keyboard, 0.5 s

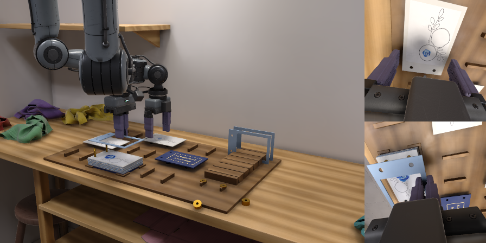R -191 357 1145, 0 100 -2, 53 2 85, 8. L -88 402 1321, -1 100 -3, -53 -3 -85, 94. Base. Camera 452, 0 27 96, 100 0 0

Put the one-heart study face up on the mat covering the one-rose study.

R> a5 f19 s9 x8 L> a1 f15 s2
